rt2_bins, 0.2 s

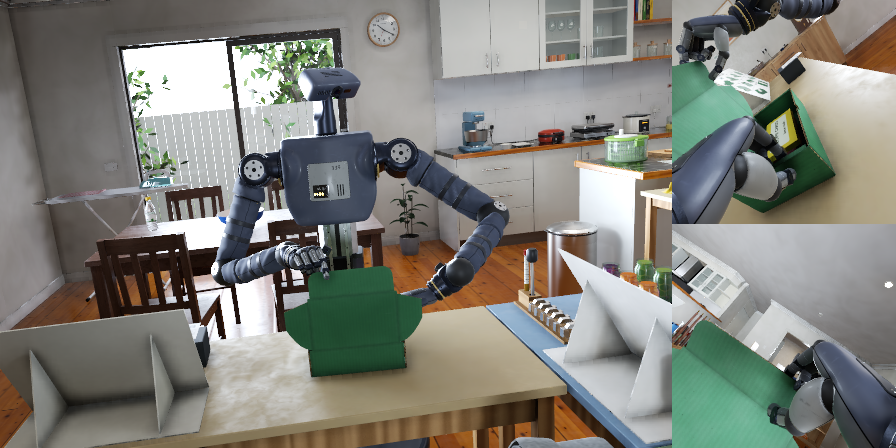R 521 -7 241, 75 36 -55, 50 24 83, 17, tips 15 24 124, 16 68 126, 6 44 75, -10 40 66, -21 39 60. L 432 168 61, 3 -34 -94, -10 93 -34, 0, tips 15 -38 123, 16 -57 125, 6 -44 68, -9 -40 60, -21 -40 54. Base. Camera 1801 111 659, -98 -6 -21, -4 99 -9

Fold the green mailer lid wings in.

0 128 128 127 131 122 128 223 128 129 128 129 126 128 128 128 128 128 128 128 128 128 128 128 128 128 128 128 128 255 128 128 128 128 128 128 128 128 127 127 127 127 128 128 127 128 128 128
